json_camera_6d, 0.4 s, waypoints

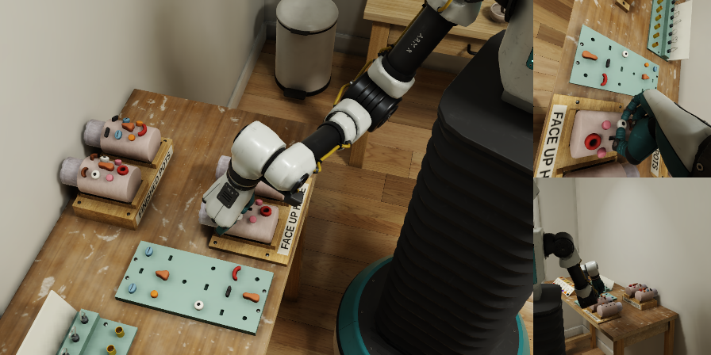R -57 75 1250, 10 21 97, -68 73 -9, 5, tips 18 32 106, 18 61 108, 6 44 65, -10 42 57, -22 42 52. Base. Camera 1107, 1 -62 -78
{"arm": {"position": [-0.057, 0.075, 1.250], "rotation": [0.724, 0.656, -0.212, -0.683, 0.726, -0.088], "gripper": 0.005, "thumb": [0.018, 0.032, 0.106], "index": [0.018, 0.061, 0.108], "middle": [0.006, 0.044, 0.065], "ring": [-0.010, 0.042, 0.057], "little": [-0.022, 0.042, 0.052]}, "base": [0.000, 0.000, 0.000]}

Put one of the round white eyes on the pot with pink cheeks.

{"arm": {"position": [-0.057, 0.076, 1.252], "rotation": [0.724, 0.656, -0.212, -0.683, 0.726, -0.087], "gripper": 0.000, "thumb": [0.018, 0.035, 0.105], "index": [0.018, 0.057, 0.106], "middle": [0.006, 0.045, 0.065], "ring": [-0.011, 0.042, 0.057], "little": [-0.022, 0.042, 0.052]}, "base": [0.000, 0.000, 0.000]}
